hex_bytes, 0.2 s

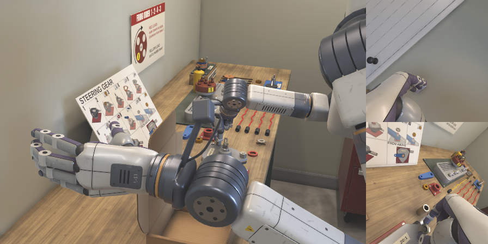R 129 614 1293, 1 100 0, -18 0 98, 9, tips 15 30 124, 15 63 125, 7 45 63, -10 43 56, -22 42 50. L -145 267 574, -58 -3 82, 81 9 58, 96, tips 15 12 123, 21 -106 124, 4 -106 125, -13 -107 122, -28 -104 102. Base. Camera 725, 1 39 92, 100 -2 0

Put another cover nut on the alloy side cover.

7F77FD80381680A2CDDC28027E9804801816802800800800800800800800800800800800800800800800000800800800800800800800800800800800800800800800800800800
